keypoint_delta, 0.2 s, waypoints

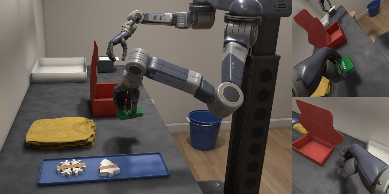R -122 402 1701, 14 91 -40, -95 0 -32, 28, tips 15 25 124, 21 69 126, 4 68 125, -12 69 122, -27 71 109. L -43 472 1185, 0 100 0, 34 0 -94, 50, tips 16 -13 124, 21 -78 125, 4 -78 126, -12 -77 121, -27 -75 109. Base. Camera 1355, 1 33 94, 100 -3 0

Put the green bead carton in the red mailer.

R499500500506500503497500500t500500500i500500500m500500500r500500500l500498500 L500484505504499519496499483t500487498i500507499m500504499r500502500l500500500 B500499500
